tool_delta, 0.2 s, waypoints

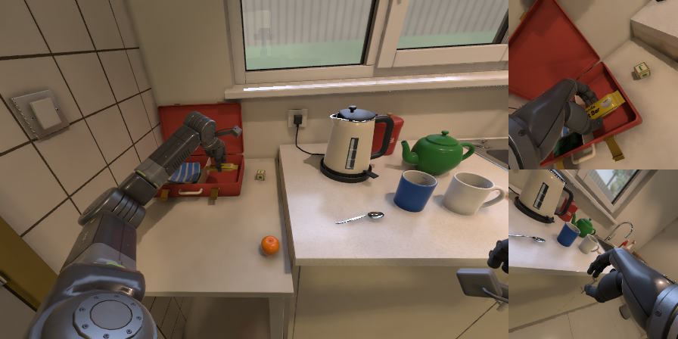R 365 332 185, 25 91 34, 54 -42 73, 20, tips 15 29 124, 23 64 125, 6 65 125, -10 40 66, -21 39 60. L -150 397 674, -1 100 1, -3 1 -100, 29, tips 15 -24 124, 23 -68 125, 6 -68 125, -10 -43 56, -22 -42 51. Base. Head 43 28. Camera 1354, -3 53 85, 100 6 0

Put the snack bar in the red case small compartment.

R500500500500500500499t500500500i500500500m500500500r500500500l500500500 L492482511501500500485t501489498i499505499m501506498r500500500l500500500 B500500500 E500500
